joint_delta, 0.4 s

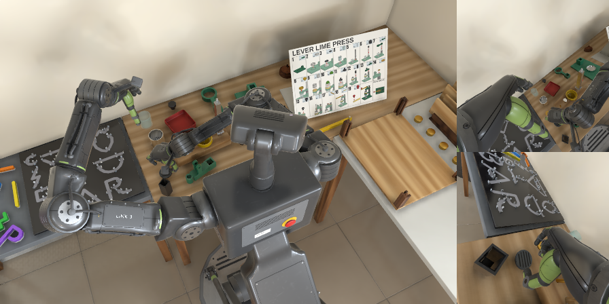R joints 84 -6 -99 90 49 -64 67, 404 206 38, 1 -1 -100, 75 66 0, 38, tips 16 10 114, 15 83 115, 6 43 75, -10 40 66, -22 39 59. L joints -7 125 40 105 132 -65 26, 398 229 411, -7 -25 -97, -96 27 0, 96, tips 15 12 123, 21 -106 124, 4 -106 125, -13 -107 122, -28 -104 102. Torso joints 338. Base. Camera -429 274 1309, 52 -21 -83, -41 -91 -3

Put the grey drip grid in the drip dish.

R429505517491439485478501t500500500i500500500m500500500r499500500l501500500 B500500500
